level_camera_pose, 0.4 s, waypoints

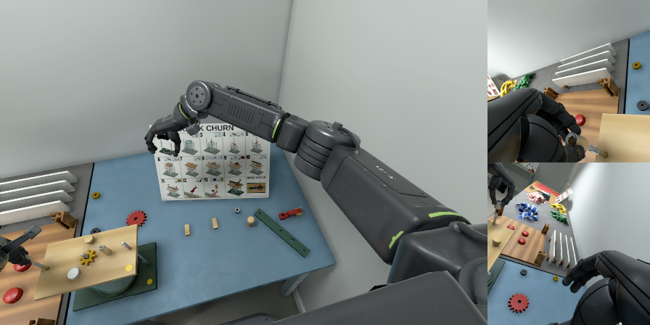R -215 475 413, -18 96 -20, -98 -16 12, 46, tips 13 10 104, 20 68 105, 5 69 105, -9 34 55, -18 33 50. L -495 539 150, -1 100 -1, 86 0 -51, 10, tips 12 -27 105, 20 -49 105, 5 -50 105, -8 -36 47, -18 -35 43. Base. Camera 809, 0 79 62, 100 0 0
R446619353482596480402484512046t500500500i500500500m500500500r500500500l500500500 L376635287499600499586500449010t500500500i500500500m500500500r500500500l500500500 B500500500

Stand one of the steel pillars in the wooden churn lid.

R446619353482596480402484512045i500501500r500500499 L376638287500600500586501450000t501488496i499505498m500507497l501501501
